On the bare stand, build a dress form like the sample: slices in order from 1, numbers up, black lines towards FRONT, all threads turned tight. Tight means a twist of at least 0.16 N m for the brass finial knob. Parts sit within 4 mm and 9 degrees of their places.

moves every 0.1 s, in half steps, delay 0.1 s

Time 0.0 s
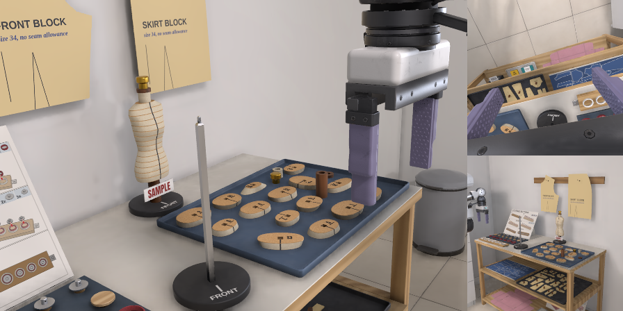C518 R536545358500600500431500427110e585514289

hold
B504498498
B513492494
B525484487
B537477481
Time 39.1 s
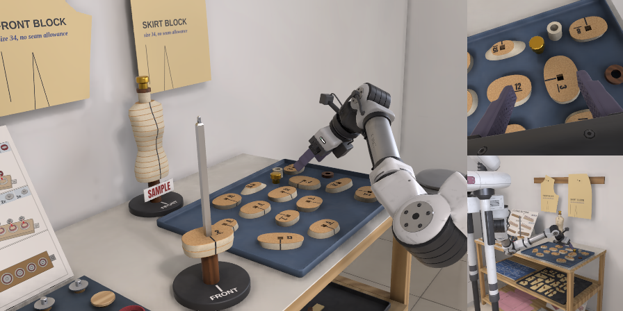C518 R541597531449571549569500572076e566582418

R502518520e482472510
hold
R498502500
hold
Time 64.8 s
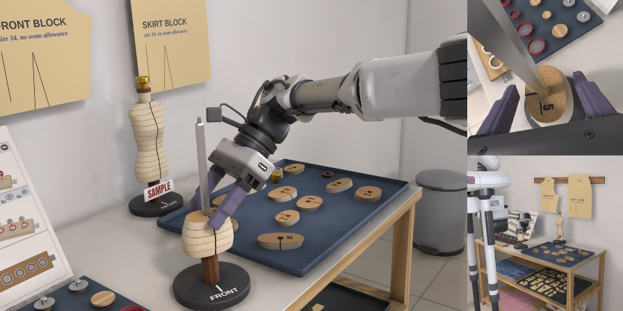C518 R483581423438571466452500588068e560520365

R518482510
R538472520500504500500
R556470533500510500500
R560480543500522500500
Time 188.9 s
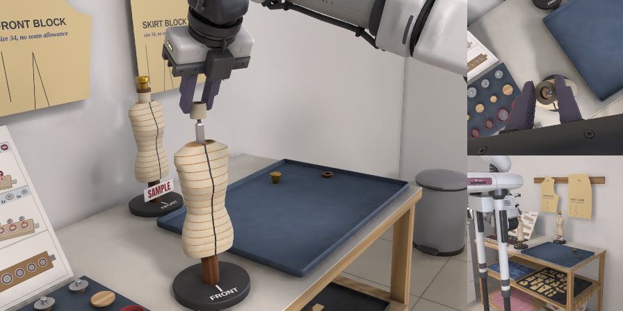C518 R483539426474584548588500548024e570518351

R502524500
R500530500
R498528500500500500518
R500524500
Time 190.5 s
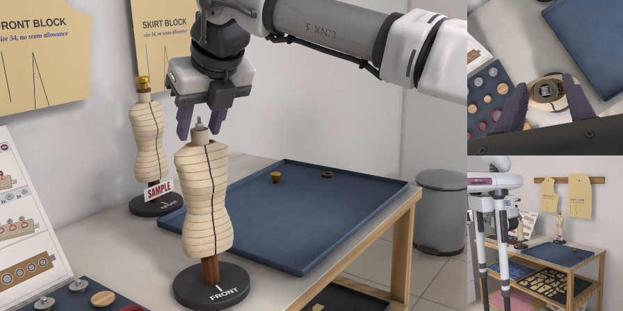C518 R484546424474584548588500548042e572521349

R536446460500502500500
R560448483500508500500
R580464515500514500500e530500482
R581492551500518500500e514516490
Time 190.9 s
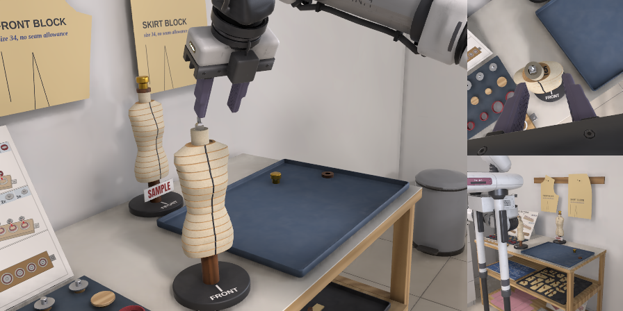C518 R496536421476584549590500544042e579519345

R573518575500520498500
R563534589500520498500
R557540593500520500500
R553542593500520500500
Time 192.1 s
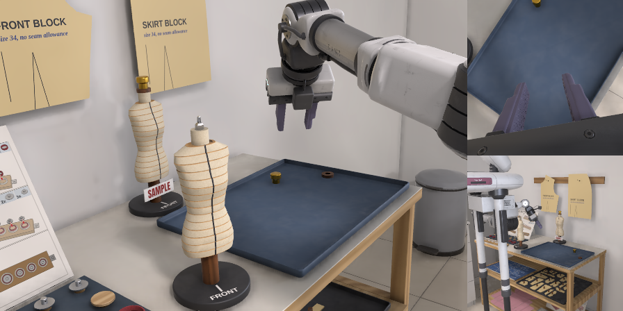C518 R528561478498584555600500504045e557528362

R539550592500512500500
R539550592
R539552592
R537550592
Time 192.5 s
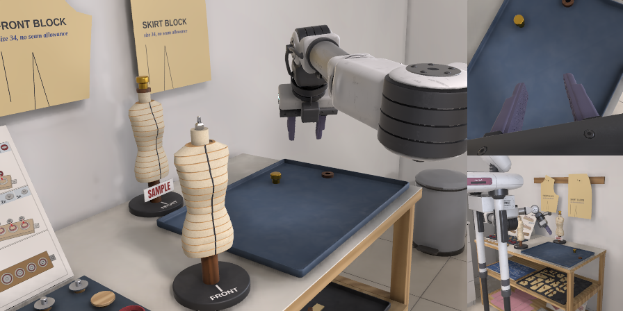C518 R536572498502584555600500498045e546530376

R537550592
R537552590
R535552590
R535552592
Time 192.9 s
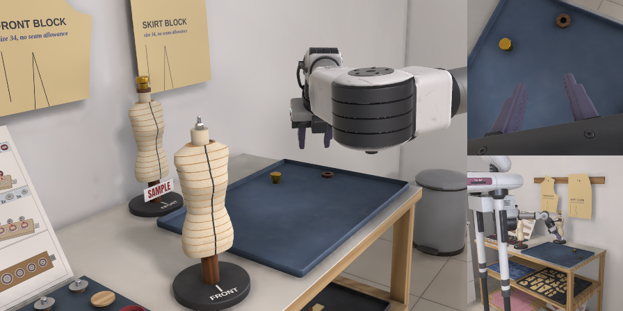C518 R544583517502584555600499498045e537533395

R535552592e479536600
R535554590
R535554588
R531552584
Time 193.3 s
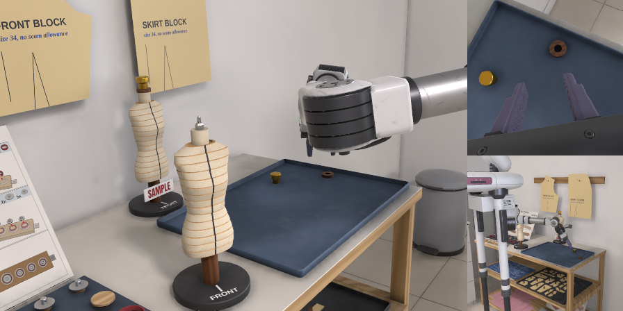C518 R552594536502584555600499497045e533540416

R527548574
R519536552
R512524530
R504512514
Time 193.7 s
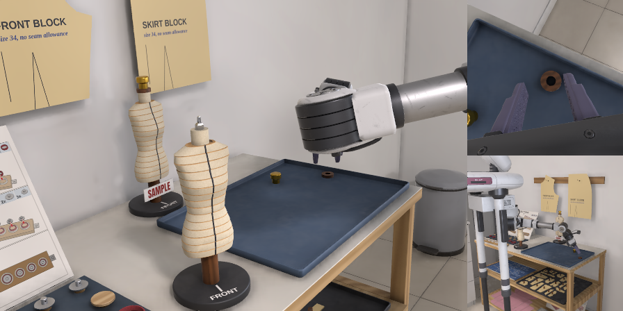C518 R556602548502584555600500497045e534545428

hold
hold
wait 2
R500506502
R502514506
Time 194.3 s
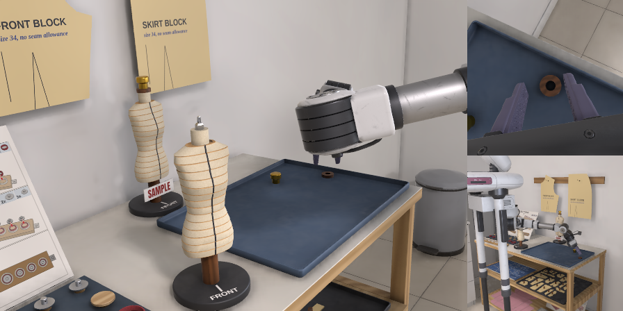C518 R556603548501584555600500498045e534545429

R502526510
R502532512
R502530508
R502522504500500500481
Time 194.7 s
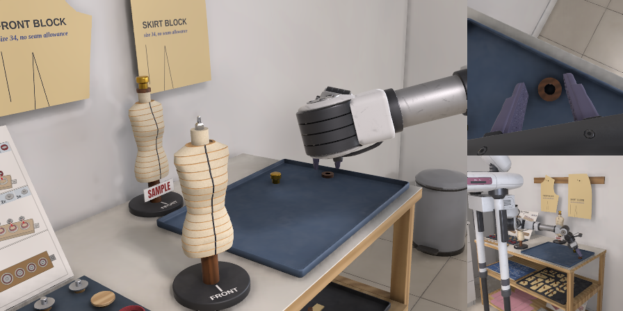C518 R557608550502584555600500498045e535549431

R500514500
R498508500
R498504500
R500502500
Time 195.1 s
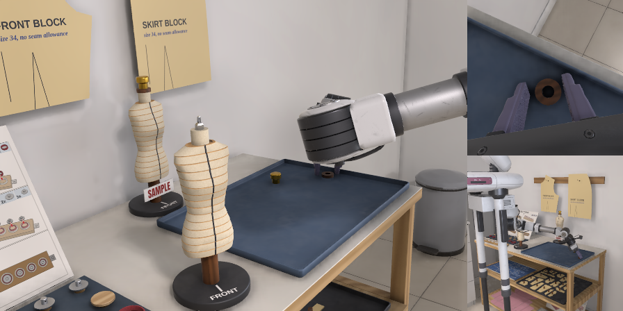C518 R557611551502584555600500498031e535550432

hold
hold
hold
hold
R500488500
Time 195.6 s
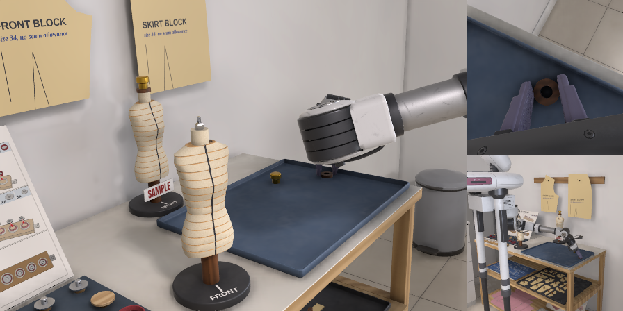C518 R557611550501584555600500498031e535550431

R498472498
R490448486
R482432468
R471424448
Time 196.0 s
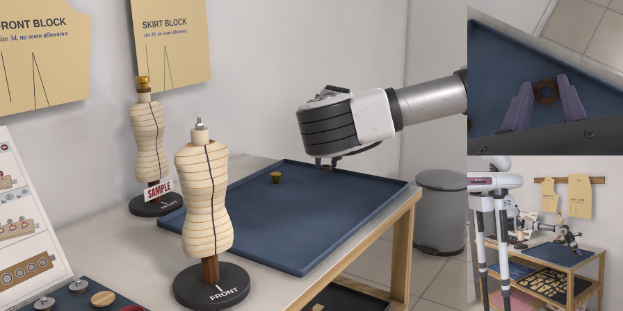C518 R555601547501584555600500498031e534544428

R461428432
R455432424
R453434420
R451436417
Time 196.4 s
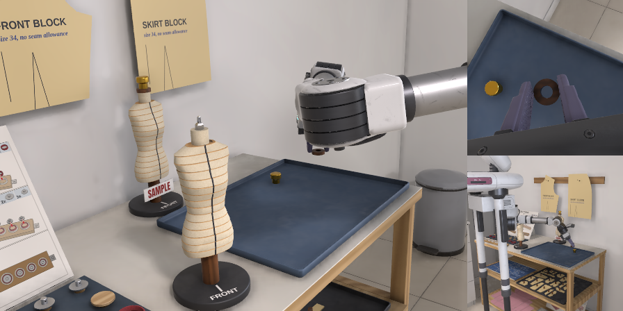C518 R546587532501584555600500498031e534536411

R451438419
R451440419
R451442417
R449442415
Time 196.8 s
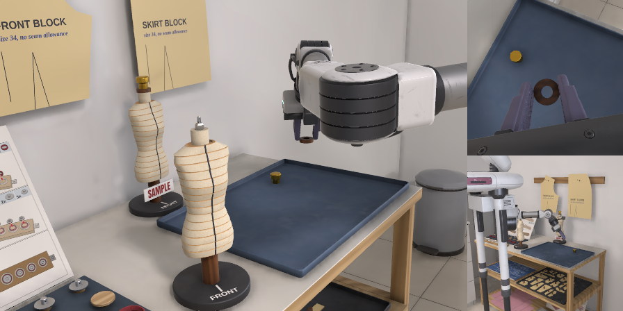C518 R536574515501584555600500498031e538530393

R449444415
R449444415500496500500
R449446415500492500500
R447446413498486500500
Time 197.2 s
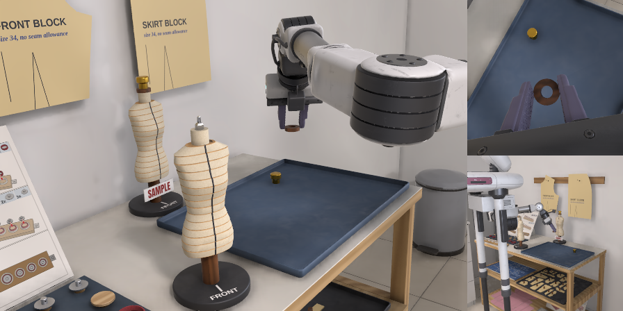C518 R526562497499584555600500501031e545527378

R447446413498482500500
R447448413500480500500
R447450413500480500500
R447452411500480500500
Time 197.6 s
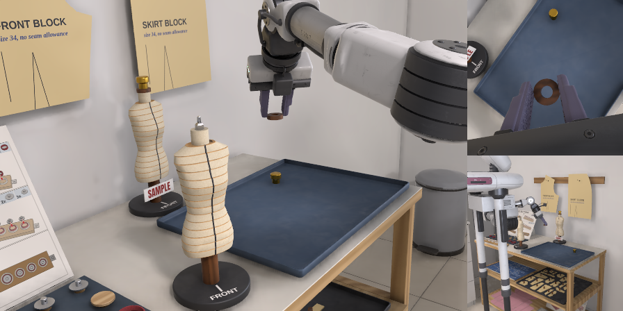C518 R514551478492584554599500515031e553523366

R447452411500480500500
R445454409500480500500
R445458409500480500500
R445462407500478500500
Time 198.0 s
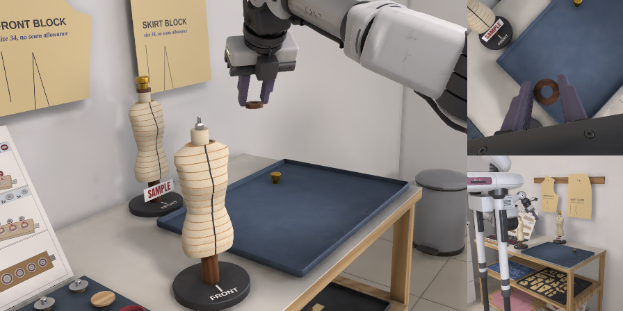C518 R503541459484584553596500529031e561520358

R445464407500478500500
R443470405498480500500
R441478405498480500500
R445492411500484500500
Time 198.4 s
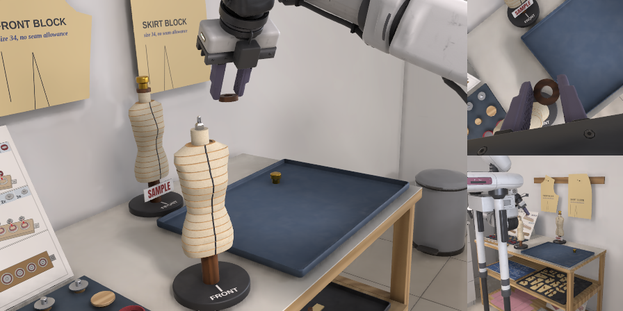C518 R491535439477584549590500543031e567517353

R451502421500488500500
R465510442
R478510464
R490508484
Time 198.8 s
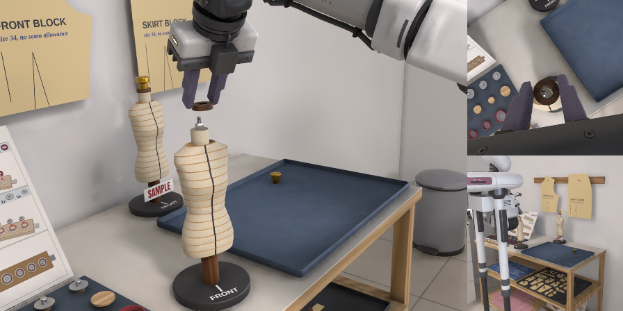C518 R484536426474584548588499548031e569519352

R496502496
hold
hold
R498508502
R498516502
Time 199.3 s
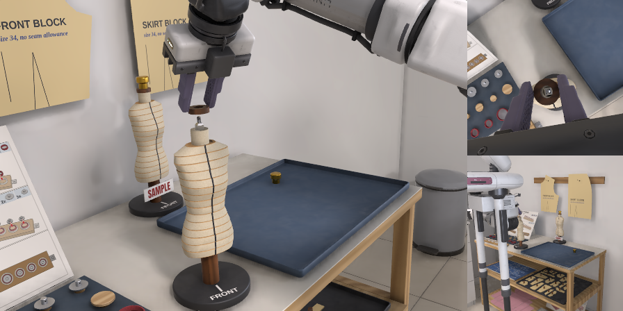C518 R483537426474584548588500548031e569519352

R498524502
R500524500500498500516
R500522500
R500516500
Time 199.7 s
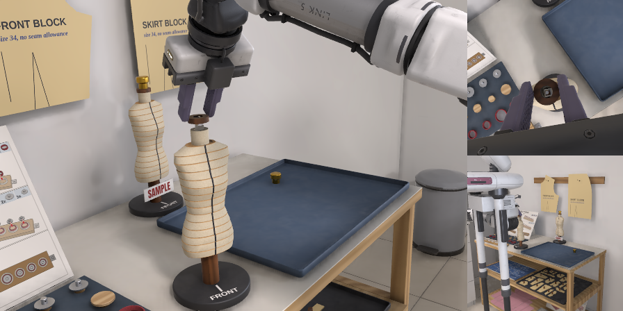C518 R483541426474584548587500549031e569522351

R500510500
hold
hold
hold
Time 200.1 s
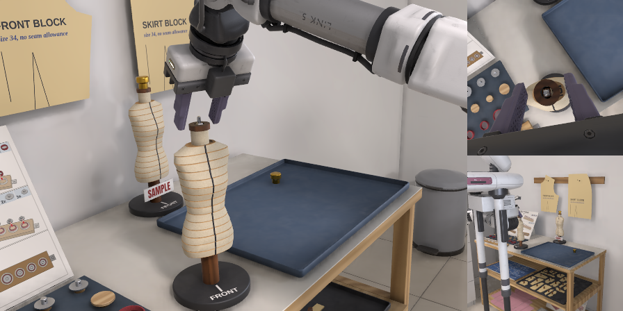C518 R483543426474584548587500549047e569522351

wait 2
R504490492
R508480486
R512470502
R514468528500498500500
R511482566496492498500
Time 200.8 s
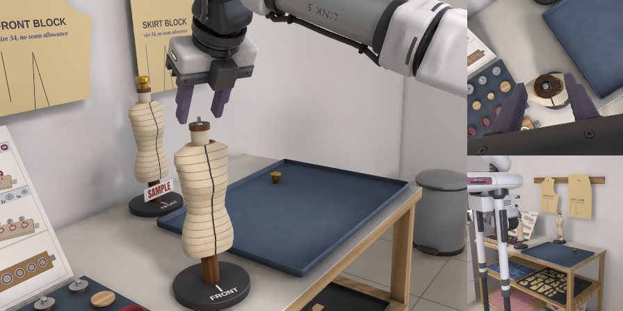C518 R485538426474584547587500549047e570519351

R507500594494484496500
R507514608490478494500
R509520608490472492500
R513524604490470492500
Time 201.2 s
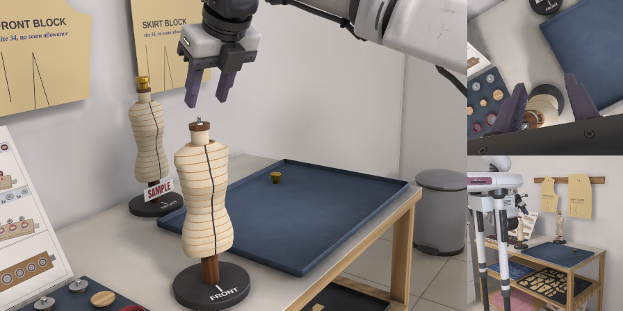C518 R486539445471587539580500559047e561510360

R517530602490468492500
R519534600490468490500
R521538600490468490500
R523540598490470488500
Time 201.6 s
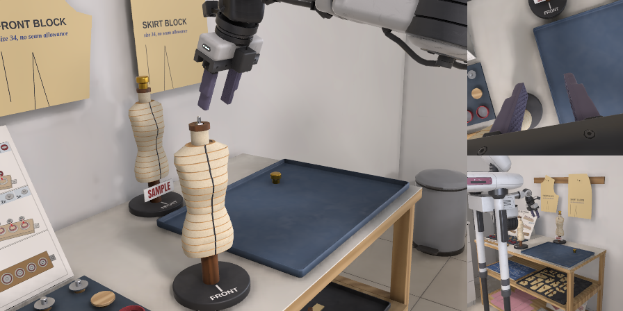C518 R490545466470592526565499576047e550501376

R525544596492470488497
R527548594492468488497
R529550592492468488500
R531552590494468488500
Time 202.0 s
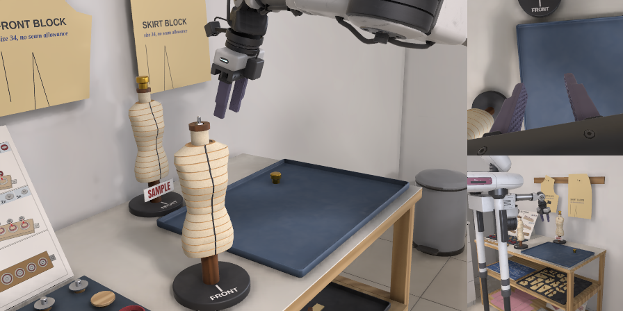C518 R495555487474595514546500589045e541499397

R533554590496468488500
R535558588496468486500
R537560586496468486500e479536600
R539562584496468486500
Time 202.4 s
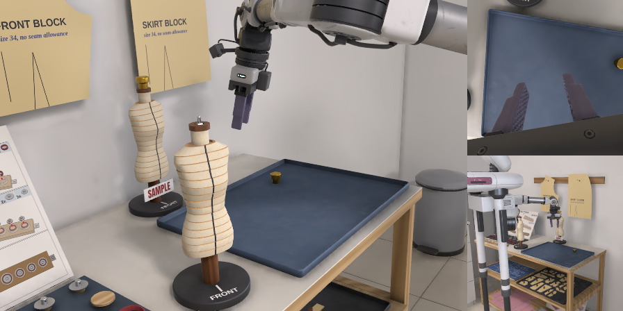C518 R502567505481598505524500597044e535504418

R541566582498468486500
R541566580500468486500
R543568578500468484500
R545572576500470486500
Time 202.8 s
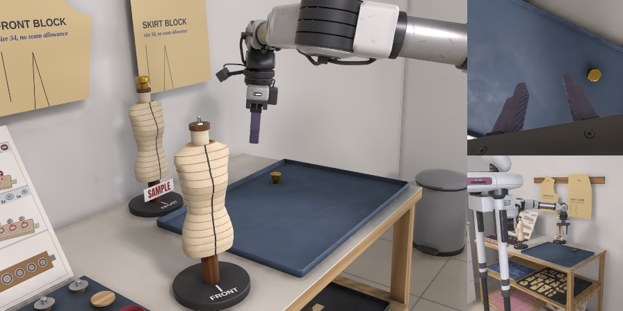C518 R510581523491600500501500600044e534513437

R545572572502474488500
R541570564502480492500
R535562556502486494500
R526546542
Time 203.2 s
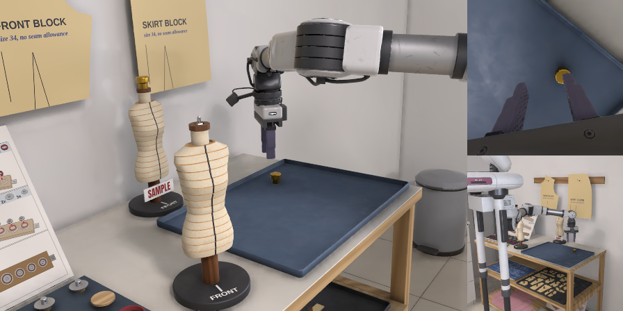C518 R519596537499600500483500599044e536522451

R516530526
hold
R502504502500500500500
hold
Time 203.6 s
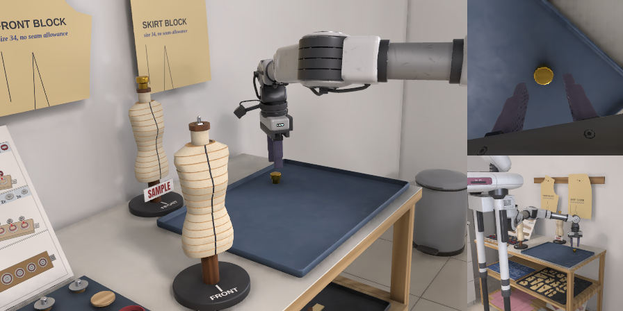C518 R522601542500600500482500598044e537525455

hold
R500506500
R500514498
R500528498
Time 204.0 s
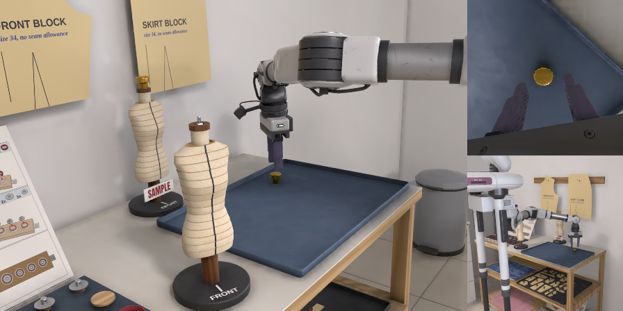C518 R522603542500600500482500598044e538525455

R500538496
R500534498
R498524498500500500479
R500514500
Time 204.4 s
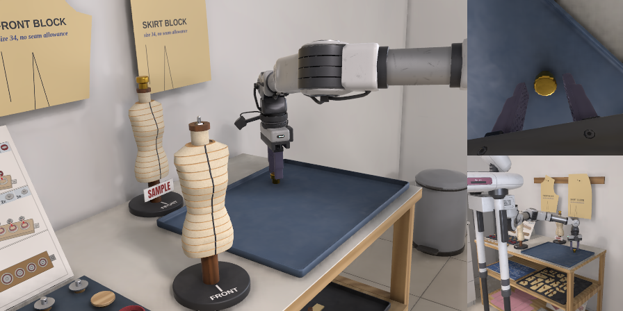C518 R522609541500600500482500598044e538529455

R500510500
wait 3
R500502500500500500495
hold
hold
R500490500
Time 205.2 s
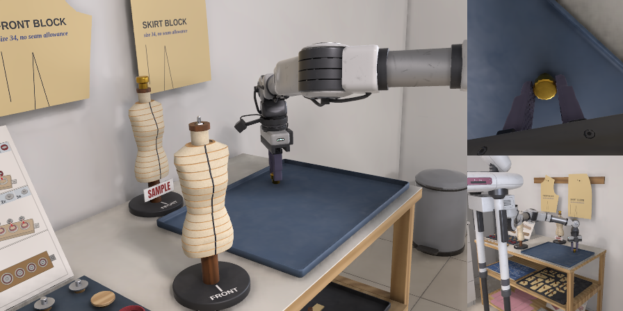C518 R522610541500600500482500598027e538529455

R498472498
R494446486500498500500
R490426468500494500500
R483416448500484500500
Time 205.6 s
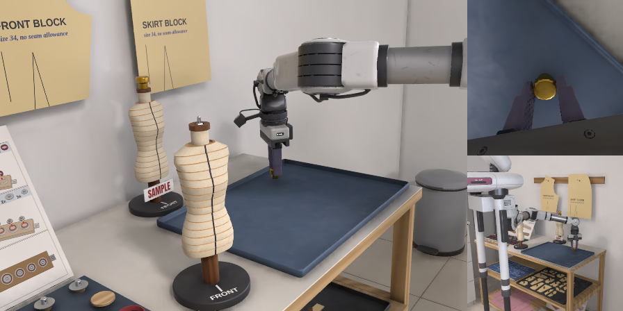C518 R521603539500600500481500598027e536524451

R479418434500474500500
R477428428500466500500
R479436432498462498500
R479440434498460498500
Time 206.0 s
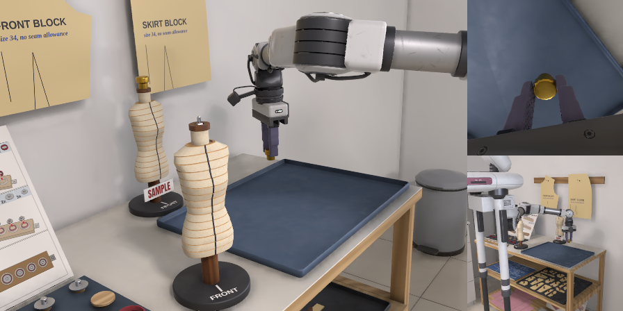C518 R517587526499600501462499592027e534514436

R479442434498460498500
R477444432500460500500
R477444432500462500500
R477446432500462500500e509470436
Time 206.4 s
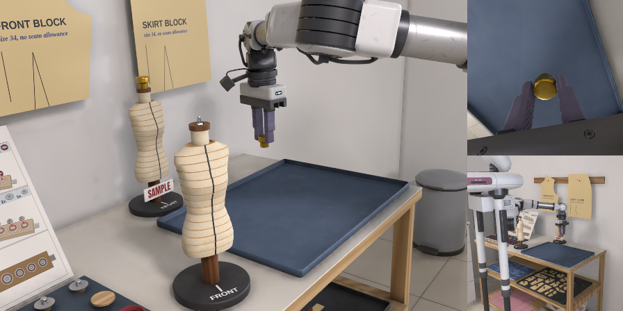C518 R512575512500600501437499577027e535505423

R477446432498460498500e511472442
R477448430498460498500
R477446430500462500500
R477448430500462500500
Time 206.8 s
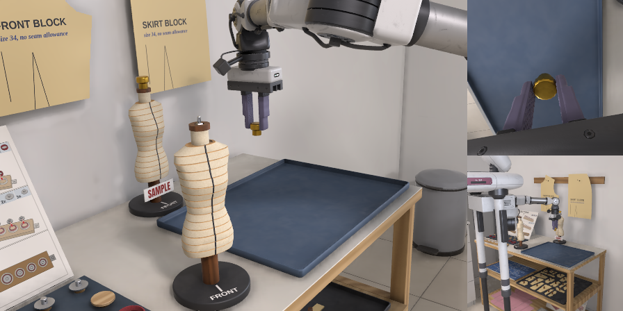C518 R508563497500600500417500556027e538499410

R477450430498460500500
R477452430498460500500e517488448
R477450428500462500500e515502446
R477452426500462498500e519496448
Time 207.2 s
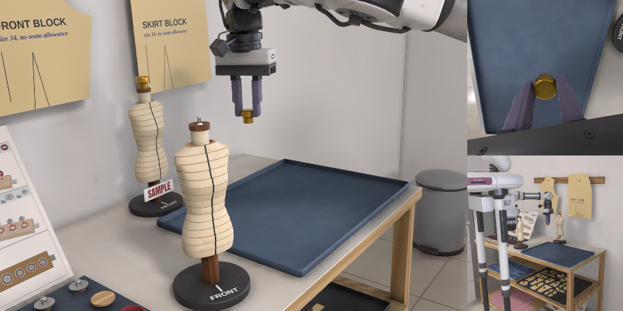C518 R503553482499600500405499530027e541496399

R475454426500460498500e522482454
R475454426498460500500
R475456426498462500500
R475458426500462500500
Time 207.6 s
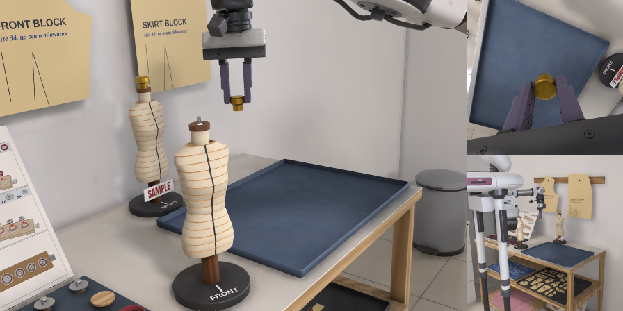C518 R498543467500600500400500502027e547491390

R475460424500460500500e516506460
R475464422500460500500e514512462
R473468420500462498500e516506466
R471470414500462500500e518500466
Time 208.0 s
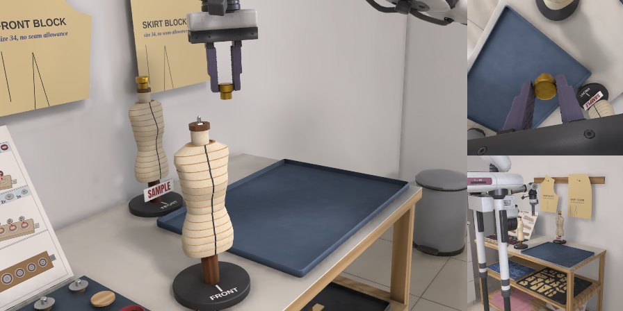C518 R493535450500600500404500474027e551491382

R469474410500464500500e520500466
R469488408500472500500e520502468
R471500414498482500500
R479508436498490500500
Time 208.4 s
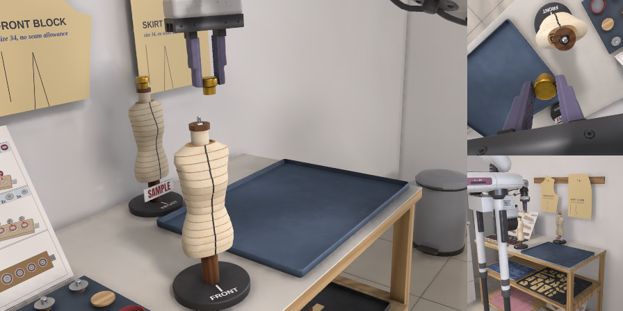C518 R486531431500600501412500452027e555492375

R486508462
R494508484
hold
hold
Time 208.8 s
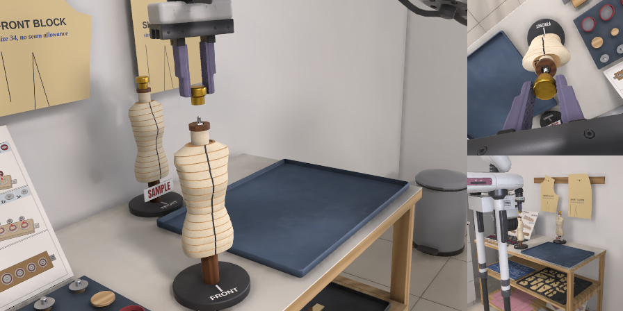C518 R484533424500600500414500450027e556493373

R500498500
R500500500
R500508498
R500516498
R500522498
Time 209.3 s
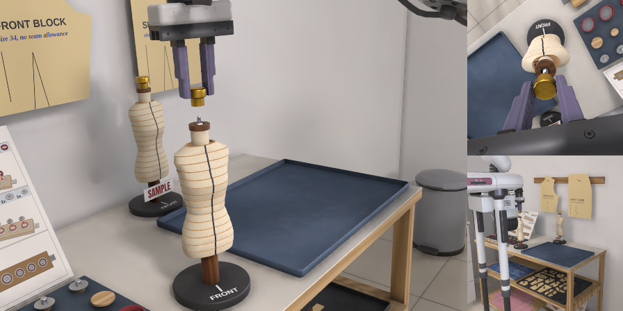C518 R484534424500600500414500450027e556494373

R500522498
R500518500
R500514500
R500508500
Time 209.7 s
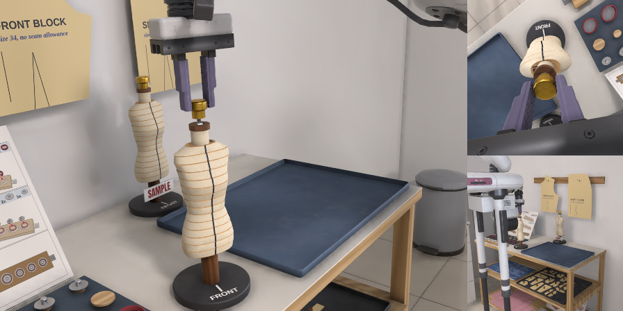C518 R484538424500600500413500450027e556495372

hold
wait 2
R500502500500506500500
R500502500500544500500
R500502500500586500500
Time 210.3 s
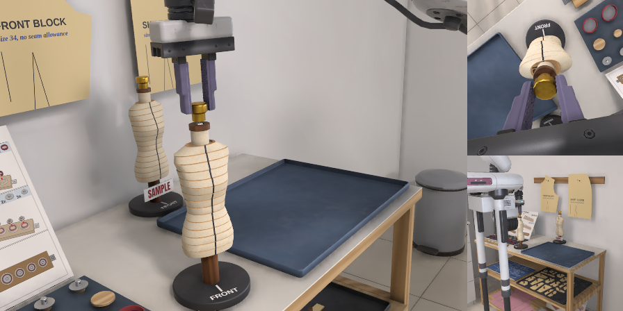C518 R484538424500600500411500454027e556496372

R500502500500608500500
R500502500500614502500
R500502500502614502500
R500502500502614500500
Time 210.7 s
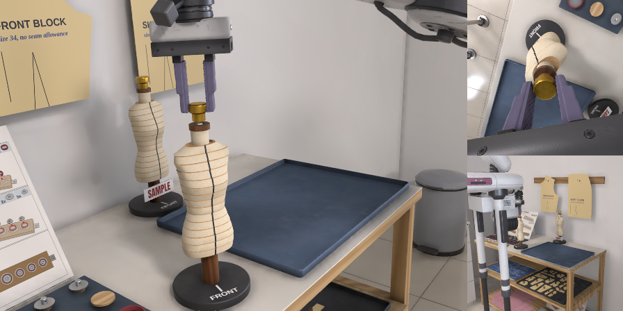C518 R484538424500600500404500528027e554500371

R500502500500614500500
R500502500500614502500e500498500
R500502500500614502500
R500502500500614502500
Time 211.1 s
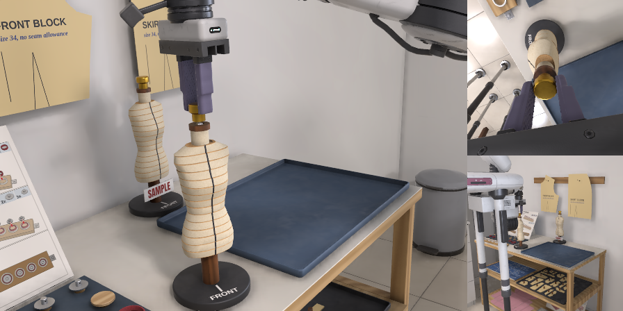C518 R484539424500600500455500589027e554501371

R500502500502614500500e498506500
R500502500502614500500e504490500
R500502500500614502500
R500502500500612502500
